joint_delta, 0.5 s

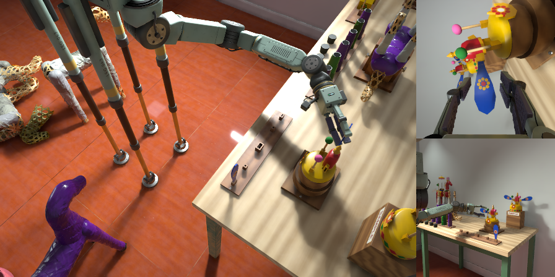R joints -74 61 79 92 65 36 158, 883 98 153, 74 -64 -19, 2 30 -95, 59. Torso joints 619. Base. Camera 854 -517 882, -34 43 -84, 81 59 -2

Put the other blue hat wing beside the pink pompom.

R399553582657598453390504
